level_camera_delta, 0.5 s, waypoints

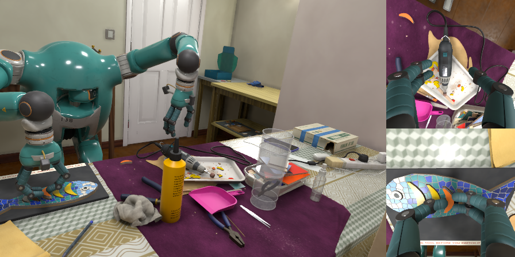R -342 428 617, 1 100 -1, -80 0 -60, 6, tips 0 -13 130, 12 10 131, -12 10 131. L -17 305 900, -4 98 19, 58 -13 81, 69, tips 0 44 145, 12 -43 147, -12 -42 147. Base. Camera 450, 3 32 95, 99 -11 0

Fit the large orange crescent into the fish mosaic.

R499503499500495500494t500503499i500498499m500496498 L500500500500500500501t500500500i500500500m500500500 B500500500
